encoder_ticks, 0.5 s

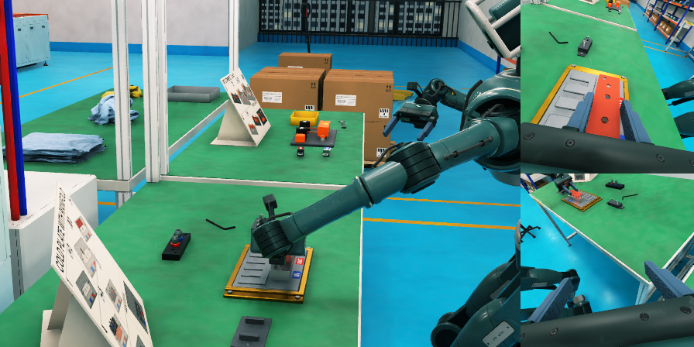R joints -17 65 30 121 -64 75 -49, 365 -287 192, 29 77 -57, 94 -35 0, 110. L joints 80 66 -118 49 -2 85 -120, 469 441 67, 22 -88 -41, -97 -25 1, 41. Torso joints 353. Base. Camera -49 1815 626, 37 -89 -26, -92 -39 2
1860,2784,2389,3424,1319,2900,1490,110,2961,2804,707,2604,2024,3018,685,41,353,0,0,2048

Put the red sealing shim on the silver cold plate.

1860,2784,2389,3424,1319,2900,1490,110,2943,2794,710,2590,2032,3019,674,36,353,0,0,2048
